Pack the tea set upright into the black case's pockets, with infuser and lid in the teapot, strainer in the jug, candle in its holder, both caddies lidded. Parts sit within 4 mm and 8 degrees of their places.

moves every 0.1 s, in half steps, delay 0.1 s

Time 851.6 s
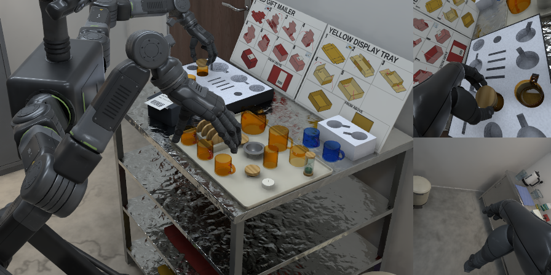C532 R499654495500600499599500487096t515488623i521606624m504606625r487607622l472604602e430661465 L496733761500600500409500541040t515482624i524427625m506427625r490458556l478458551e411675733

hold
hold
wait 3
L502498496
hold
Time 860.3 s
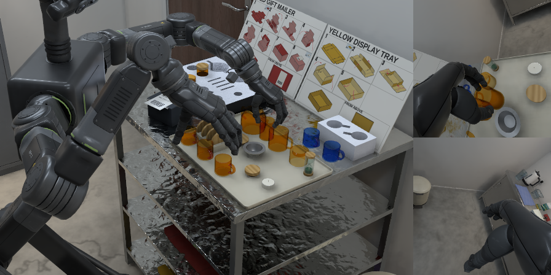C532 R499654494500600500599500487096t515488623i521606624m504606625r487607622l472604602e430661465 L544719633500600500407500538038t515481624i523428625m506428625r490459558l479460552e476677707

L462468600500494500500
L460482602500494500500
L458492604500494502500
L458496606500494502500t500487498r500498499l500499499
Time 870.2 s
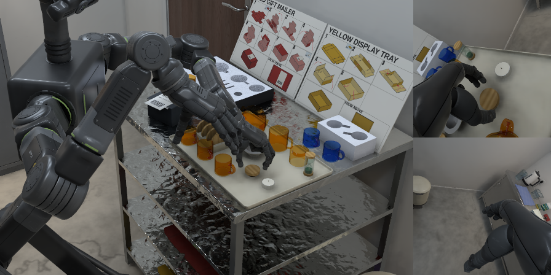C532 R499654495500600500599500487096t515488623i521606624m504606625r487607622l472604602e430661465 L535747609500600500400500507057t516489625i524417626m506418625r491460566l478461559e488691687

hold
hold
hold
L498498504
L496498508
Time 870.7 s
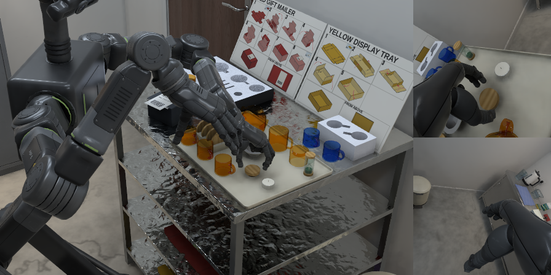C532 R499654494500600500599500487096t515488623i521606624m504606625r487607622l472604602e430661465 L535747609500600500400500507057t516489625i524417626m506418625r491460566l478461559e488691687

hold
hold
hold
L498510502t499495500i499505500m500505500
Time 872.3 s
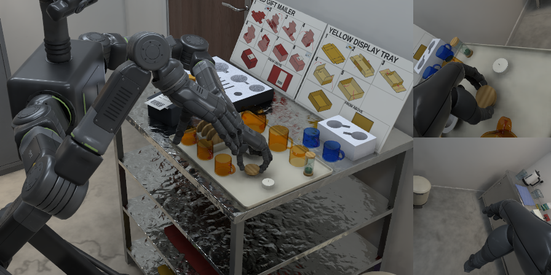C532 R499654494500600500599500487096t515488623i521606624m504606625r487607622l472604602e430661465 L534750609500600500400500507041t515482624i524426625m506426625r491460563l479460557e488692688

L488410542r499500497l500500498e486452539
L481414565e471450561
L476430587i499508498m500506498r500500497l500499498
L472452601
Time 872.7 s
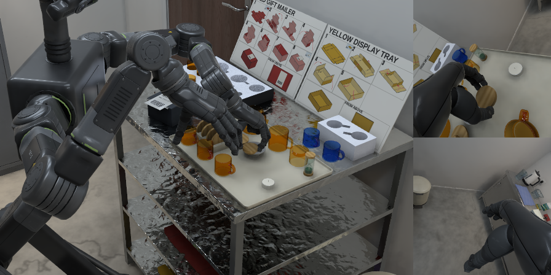C532 R499654494500600500599500487096t515488623i521606624m504606625r487607622l472604602e430661465 L532733617500600500400500507041t515482625i524427626m506427626r490460560l479460554e484683696

L472470607r500499498l500499498
L469484611
L469492611
L469496611i499507499r500499499l500499498
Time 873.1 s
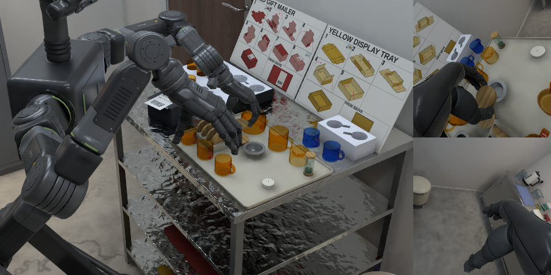C532 R499654495500600500599500487096t515488623i521606624m504606625r487607622l472604602e430661465 L525726642500600499400500507041t515483625i524427625m506427625r490459558l478459552e464679718

L469498611
L469498611
L469498611r500499499
L469498611
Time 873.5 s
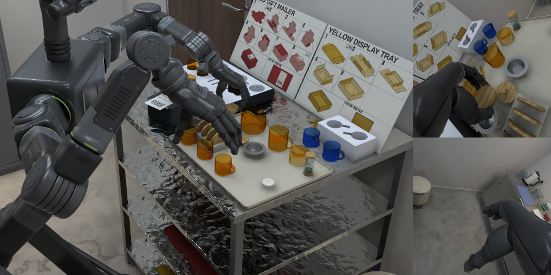C532 R499654495500600500599500487096t515488623i521606624m504606625r487607622l472604602e430661465 L519726665500600499400500507041t515482625i524427626m506427625r490459557l478458551e441677730

L469498609
L469500609
L471500609e405494512
L471498611
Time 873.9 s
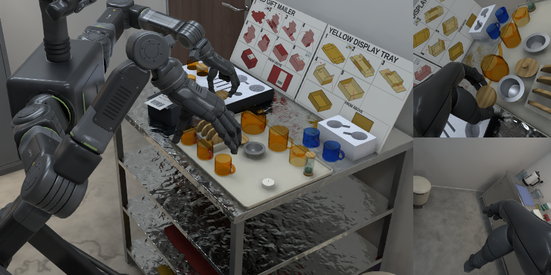C532 R499654495500600500599500487096t515488623i521606624m504606625r487607622l472604602e430661465 L512726685500600499400500507041t515482625i524427626m506427625r490458556l478458550e424675733

L471498609
L471500609
L471498609
L471498609502500500500e450504494
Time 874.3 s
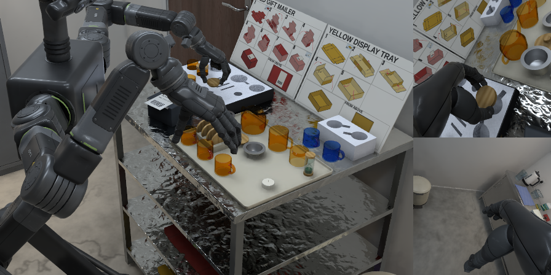C532 R499654495500600500599500487096t515488623i521606624m504606625r487607622l472604602e430661465 L505726712500600499400500507041t515482625i524427626m506427625r490458556l478458550e404673733

L471498609
L471500609
L471500609
L471498609
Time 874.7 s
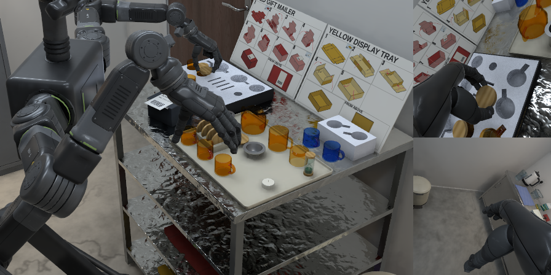C532 R499654495500600500599500487096t515488623i521606624m504606625r487607622l472604602e430660465 L498726735500600500400500507041t515482625i524427626m506427625r490458556l478458550e397674731

L471498609e498514500
L472498607
L474500605
L474506603
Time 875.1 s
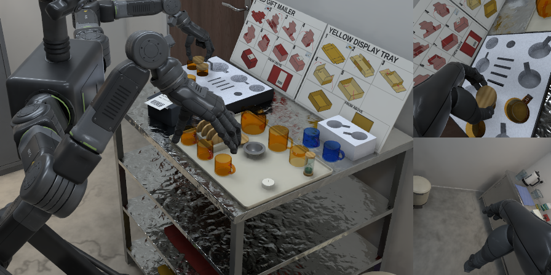C532 R499654495500600500599500487096t515488623i521606624m504606625r487607622l472604602e430661465 L492726758500600499400500507041t515482625i524427626m506427625r490458556l478458550e398677732

L476514593
L483528563
L493536532
L498524508
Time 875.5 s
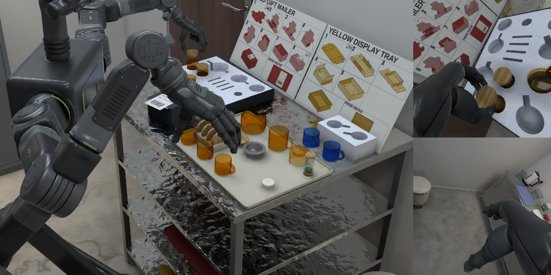C532 R499654495500600500599500487096t515488623i521606624m504606625r487607622l472604602e430661465 L487729774500600499400500507041t515482625i524427626m506427625r490458556l478458550e402678732

hold
L502498496
hold
hold
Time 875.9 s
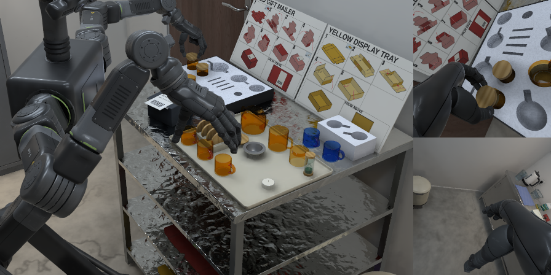C532 R499654495500600500599500487096t515488623i521606624m504606625r487607622l472604602e429661465 L486733776500600500400500507041t515482625i524427626m506427625r490458556l478458550e403678733

hold
L502498496
L504498494
L504498494
Lt500486497r499499500
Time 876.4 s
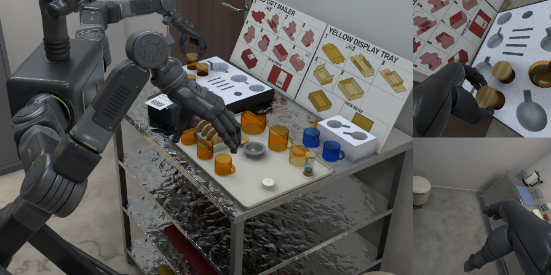C532 R499654495500600499599500487096t515488623i521606624m504606625r487607622l472604602e430660465 L487733775500600500400500507041t515482625i524427626m506427625r490458556l478458550e403678733

hold
hold
L502500496504500504500
L502506496510500508500
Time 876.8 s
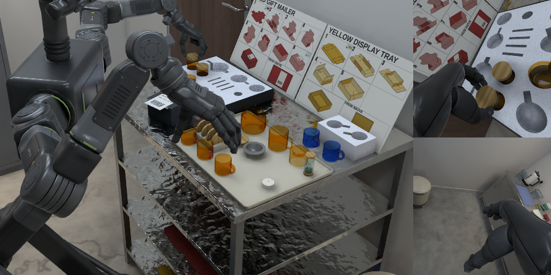C532 R499654495500600499599500487096t515488623i521606624m504606625r487607622l472604602e430660465 L487733775500600500400500507041t515482624i524427626m506426625r490457556l478458550e403678733

L502514496
L502520498504500504500
L500514498
L500504498
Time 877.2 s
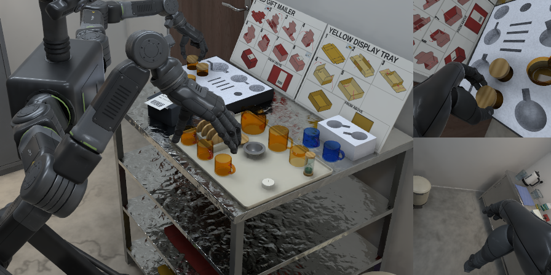C532 R499654495500600499599500487096t515488623i521606624m504606625r487607622l472604602e430660465 L487737775495600504400495507041t515482624i524426626m506426625r490457556l478458550e404678733

hold
hold
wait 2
L500500500
hold
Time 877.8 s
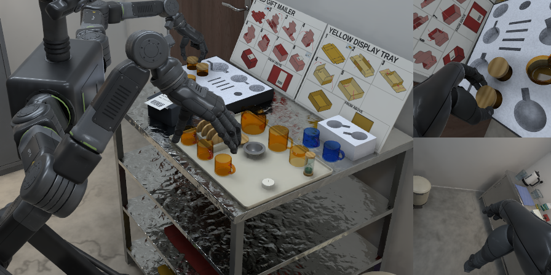C532 R499654495500600499599500487096t515488623i521606624m504606625r487607622l472604602e430660465 L487737775496600504400495507041t515482624i524426626m506426625r490457556l478458550e404678733

hold
L500500498t500490499i500506499m500505499
L500502498t500497500i500502500m500502500
Lt500501500i500499500m500499500
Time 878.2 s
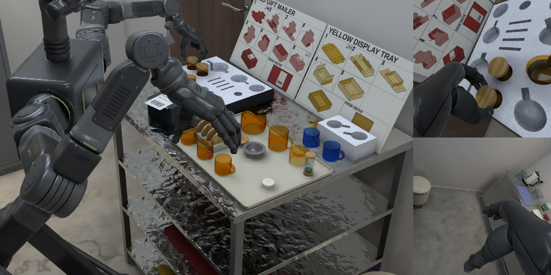C532 R499654495500600500599500487096t515488623i521606624m504606625r487607622l472604602e430660465 L487737775496600504400495507041t515483624i524427626m506426625r490457556l478458550e404678733

Lt500501500i499498500
L502498498t500501500i500497500m500498500
Lt500502500i500497500m500497500
L502492498t500505500i500494500m500494500r500501501l500501501
L502484498t500510500i500489500m500489500r500500503l501503503
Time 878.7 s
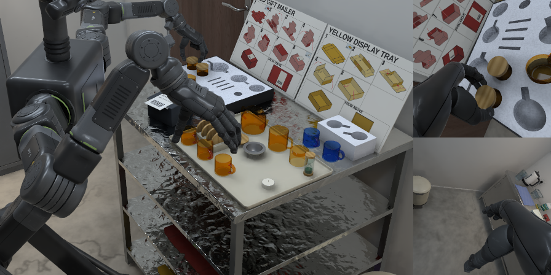C532 R499654495500600499599500487096t515488623i521606624m504606625r487607622l472604602e430660465 L487737775495600504400495507047t515485624i524423626m506423625r490457556l478458550e404678733

L504470494t500508500r500501504l500501504
L509458482r500501503l501502504
L526462449r500503504l500501505
L545476418500498500500m500499500r500502504l500500503
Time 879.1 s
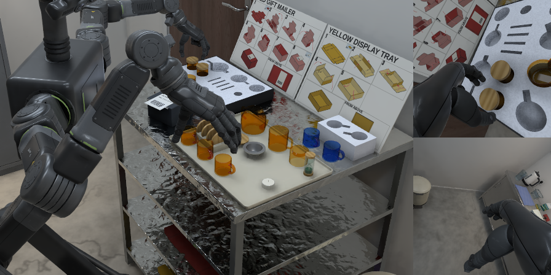C532 R499654495500600499599500487096t515488623i521606624m504606625r487607622l472604602e430660465 L488731773495600505400495506065t514494624i524413626m506413625r490459560l478460555e402676733

L556488398500496500500l500500503e502496500
L556494396r500500502l501500502
L556498398498496498500r500500502
L556498398l501500501
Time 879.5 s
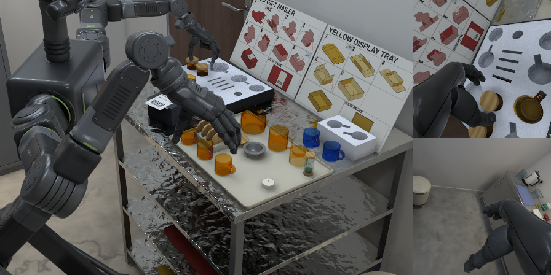C532 R499654495500600499599500487096t515488623i521606624m504606625r487607622l472604602e430661465 L500729753495600505400495505066t515494624i524413626m506413625r490460564l478461559e404675733

L554500396498496498500
L554498396r500499501
L554498398498496500500
L556498398
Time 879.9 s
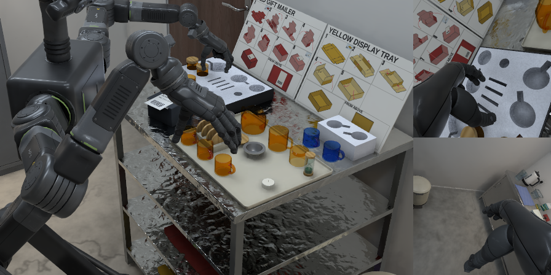C532 R499654495500600499599500487096t515488623i521606624m504606625r487607622l472604602e430661465 L510729734497600504400496502066t515494624i524413626m506413625r490460565l479461559e410674733

L554500398500496500500
L554498396500496498500
L554498396498496498500
L556498398
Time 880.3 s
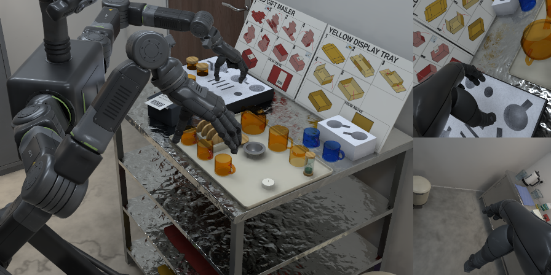C532 R499654495500600499599500487096t515488623i521606624m504606625r487607622l472604602e430661465 L523729710497600503400497499066t515494624i524413626m506413625r490460566l479461559e428676733

L554498398498498498500
L554500398500496498500e589506474
L554498398e592502466
L554496400500496498500
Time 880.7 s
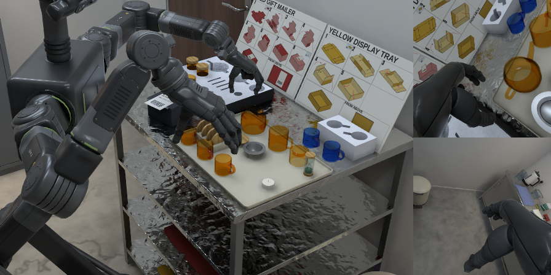C532 R499654495500600499599500487096t515488623i521606624m504606625r487607622l472604602e430661465 L534730691498600502400498497066t515494624i524413626m506413625r490460566l479461559e442678729

L552500398
L552500398498498500500
L552498398498496498500
L552498398e583502431
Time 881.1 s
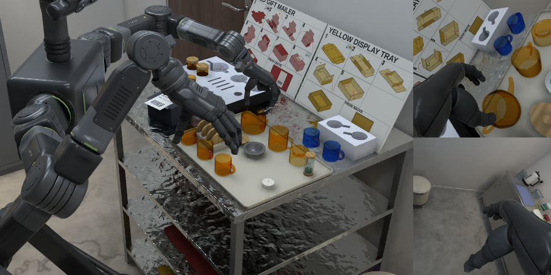C532 R499654495500600500599500487096t515488623i521606624m504606625r487607622l472604602e430661465 L546729670498600501400498495066t515494624i524413626m506413625r490460566l479461559e462679719

L552498400500496498500e577496427
L552500400
L552504400498498498500
L552512400498496498500
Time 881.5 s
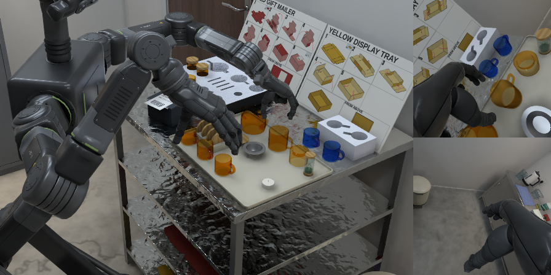C532 R499654495500600500599500487096t515488623i521606624m504606625r487607622l472604602e430661465 L558730649498600501400499492066t515494624i524413626m506413625r490460566l479461559e479679704

L550522406
L544534414500498498500
L530542441500498496500
L515544469
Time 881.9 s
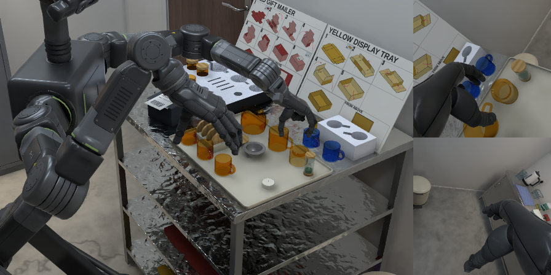C532 R499654494500600500599500487096t515488623i521606624m504606625r487607622l472604602e430661465 L569734629499600500400499490066t515494624i524413626m506413625r490460566l479461559e491683685

L506528492
hold
hold
hold
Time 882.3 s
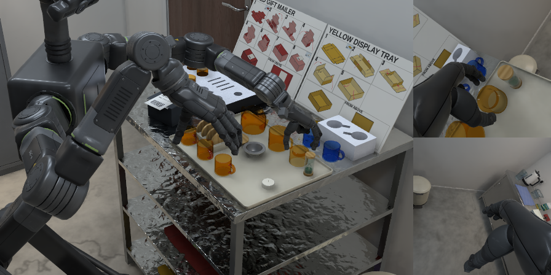C532 R499654494500600500599500487096t515488623i521606624m504606625r487607622l472604602e430661465 L572741624500600501401500490066t515494624i524413626m506413625r490460566l479461559e492686679

hold
L498498502
L496498504
hold
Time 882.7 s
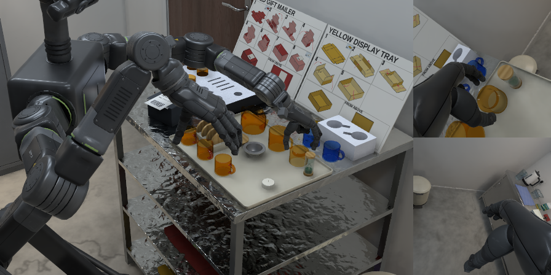C532 R499654494500600500599500487096t515488623i521606624m504606625r487607622l472604602e430661465 L572741624500600501401500490066t515494624i524413626m506413625r490460566l479461559e492686680

L496496504
hold
hold
hold
L500510502t500495500i500504500m500505500e500496498
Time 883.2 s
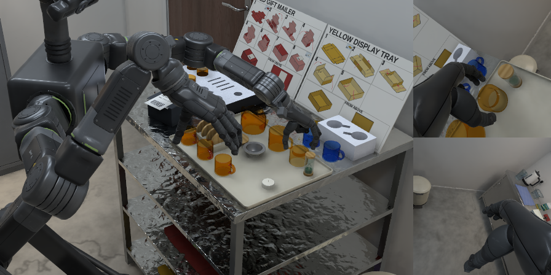C532 R499654494500600500599500487096t515488623i521606624m504606625r487607622l472604602e430661465 L571741624500600500401500490066t515494624i524413626m506413625r490460566l479461559e492686680

L502520502e500500496
L500518502t500495500m500505500e500508496
L498512502t500496500i500504500m500505500
Lt500496500i500504500m500505500
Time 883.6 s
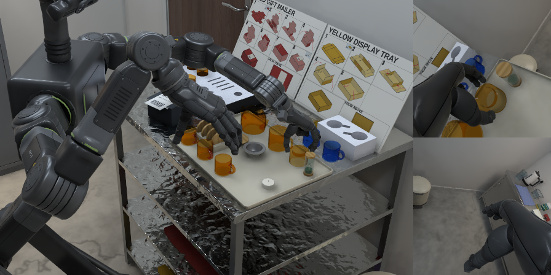C532 R499654494500600500599500487096t515488623i521606624m504606625r487607622l472604602e430661465 L572744624500600501401500490058t515490624i524416626m506417625r490460566l479461559e492687679

Lt500501500i500505500m500505500
Li500505500m500501500
Lt500499500i500500499
Lt501493499i500501499m500502499r500500499
L498494502t501488499i499502499m500504499r500500497l500500498
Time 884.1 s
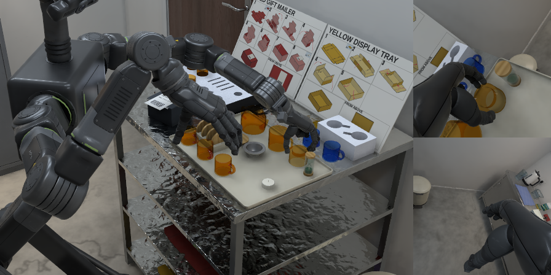C532 R499654494500600500599500487096t515488623i521606624m504606625r487607622l472604602e430661465 L572745624500600501401500490054t515489624i524420625m506421625r490460566l479461559e492687679

L498476502t501487499i499505500m500506499
L500452502i499506500r500500497l501500497
L500420502498500500500t500488499i500507500m500508499r500500497
L498400506l501499498
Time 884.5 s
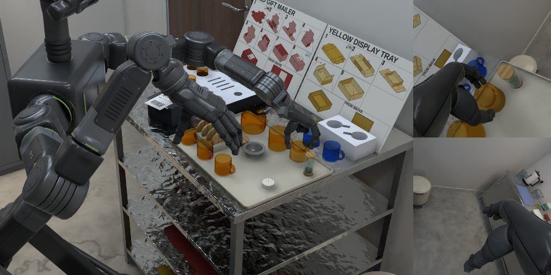C532 R499654494500600500599500487096t515488623i521606624m504606625r487607622l472604602e430661465 L572739624500600500401500490051t515487624i524421625m506421626r490460563l479461557e492685680

L493404526500498500500r500500497l500500498e495454520
L488426552m500507498l500500498e486462537
L483458583500496500500e476480559
L478484601500496502500r500499497l500499498e461496576
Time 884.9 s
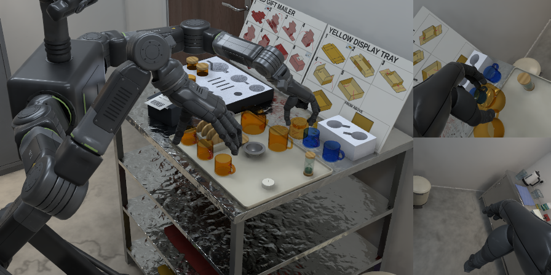C532 R499654494500600500599500487096t515488623i521606624m504606625r487607622l472604602e429661465 L569721634500600500401500488051t515488624i524421626m507421626r490460560l479461554e489676688

L475496611500494502500e457502576
L475496609500494500500e455500570
L475496609500496500500r500499498l500499498e449498570
L476498607500496500500
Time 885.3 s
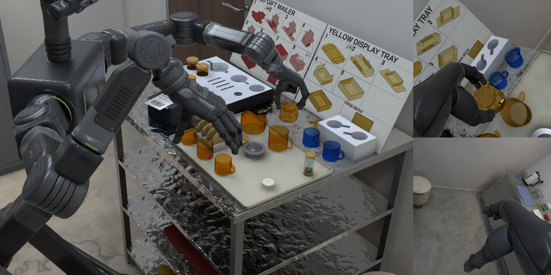C532 R499654495500600500599500487096t515488623i521606624m504606625r487607622l472604602e430661465 L564721657500600500401500485051t515488624i524421626m507421625r490459557l478459552e479676704

L475498609500494500500
L476496607500494500500r499498499
L475496609
L475496609500496502500
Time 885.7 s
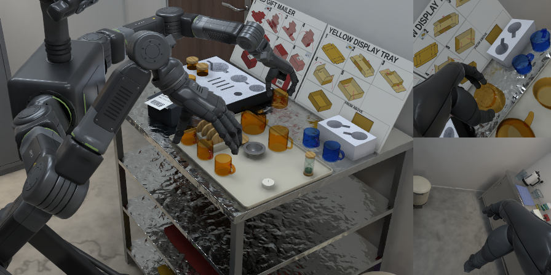C532 R499654495500600500599500487096t515488623i521606624m504606625r487607622l472604602e430661465 L560721677500600500402500481051t515488624i524421626m507421625r490457556l478459551e470677713

L476496607500494500500
L475496609500494500500e446494536
L476498607500494500500e447494532
L476500605500494500500e455496526
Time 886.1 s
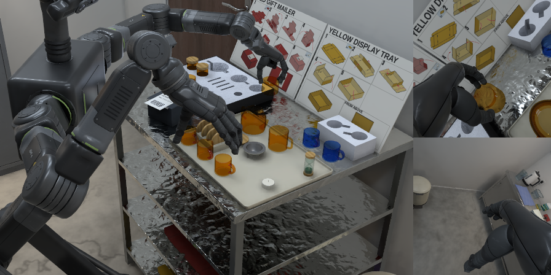C532 R499654495500600500599500487096t515488623i521606624m504606625r487607622l472604602e430661465 L555721700500600500403500478051t515488624i524421626m507421625r490457556l478459551e458677722

L476508603
L478512599500496500500
L478524593500494500500
L481536579
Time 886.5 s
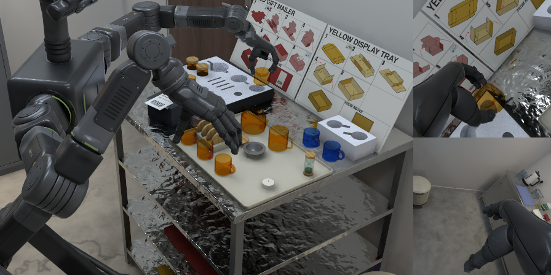C532 R499654495500600500599500487096t515488623i521606624m504606625r487607622l472604602e430661465 L549725724499600499404499474051t515488624i524421626m507421625r490457556l478459551e447677727

L486542555502498498500
L493540530502498498500
L498522508
L498506500
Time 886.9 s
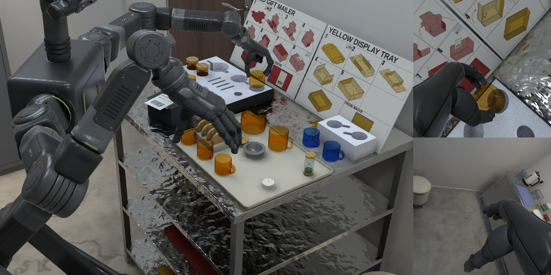C532 R499654495500600499599500487096t515488623i521606624m504606625r487607622l472604602e430661465 L547733732500600500404500472051t515488624i524421626m507421625r490457556l478459551e445679728

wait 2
L498494498
hold
L500494496
L500494494
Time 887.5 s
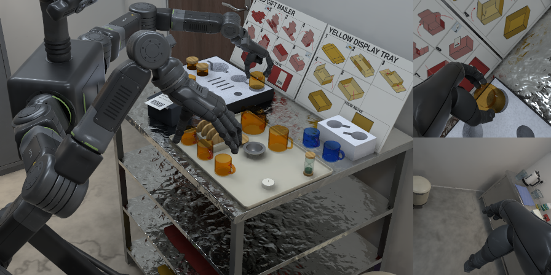C532 R499654495500600499599500487096t515488623i521606624m504606625r487607622l472604602e430661465 L547733732500600500404500472051t515488624i524421626m507421625r490457556l478459551e445679728

hold
hold
hold
L498502500496500498500
L498510500494500498500
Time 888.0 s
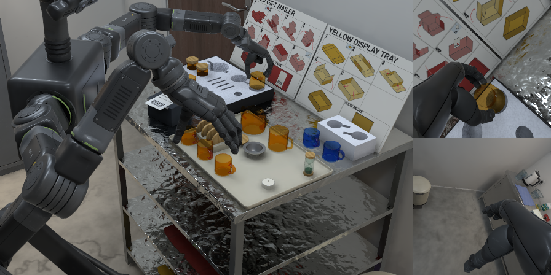C532 R499654495500600500599500487096t515488623i521606624m504606625r487607622l472604602e430661465 L547733732500600500404500472051t515488624i524421626m507421625r490457556l478459551e445679728

L496518500
L498522498
L498522498
L498522498
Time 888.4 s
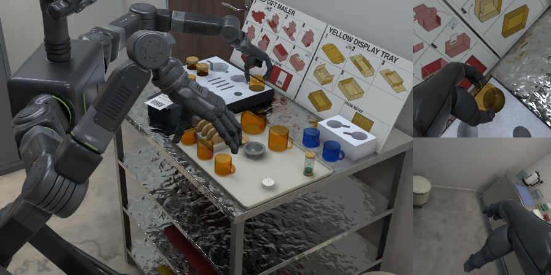C532 R499654495500600499599500487096t515488623i521606624m504606625r487607622l472604602e430661465 L547737732501600498404500472051t515488624i524421626m507421625r490457556l478459551e445680728

L498522500
L498520500
L498510498
hold
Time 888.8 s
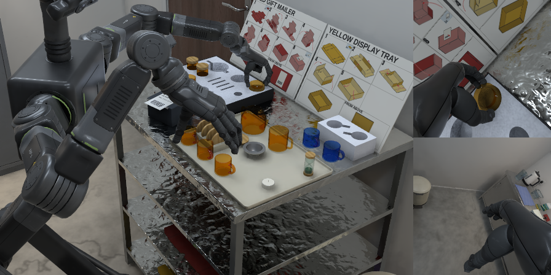C532 R499654495500600500599500487096t515488623i521606624m504606625r487607622l472604602e430661465 L547743732501600498404500472051t515488624i524421626m507421625r490457556l478459551e446681728

hold
hold
L500498500t501494500i499503500m500503500
Lt501500500i500501500m500501500
L498498498t500501500i500499500m500499500
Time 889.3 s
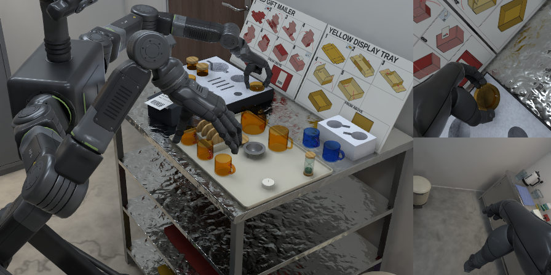C532 R499654495500600500599500487096t515488623i521606624m504606625r487607622l472604602e430661465 L547743732501600498404500472051t515488624i524421626m507421626r490457556l478459551e446681728

Lt500501500i500498500m500498500
Lt500502500i500497500m500497500
Lt500503500i500497500m500497500
L498492500t500507500i500491500m500491500r500502504l500500502
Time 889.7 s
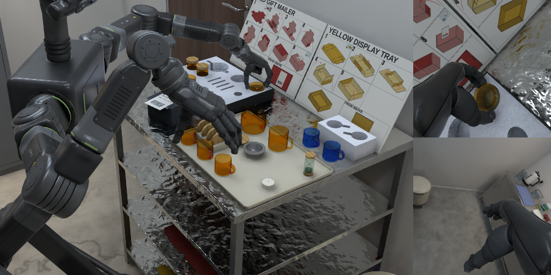C532 R499654495500600500599500487096t515488623i521606624m504606625r487607622l472604602e430661465 L547743732501600498404500472056t515490624i524419626m507419626r490457556l478459551e446681728

L498486498i500491500m500491500l500501503
L498470496r500502507l501502506
L499454488500498500500r500500504l501501503
L494444460500494500500r500500504
